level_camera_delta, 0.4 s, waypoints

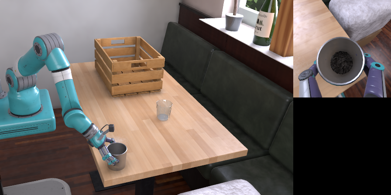R -70 790 987, 71 70 -8, -11 0 -99, 69, tips 0 -45 122, 10 38 123, -10 39 123. Camera 1600, 3 47 88, 100 -6 0

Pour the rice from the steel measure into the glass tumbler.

R500496500500500500485t500528496i500475496m500477497
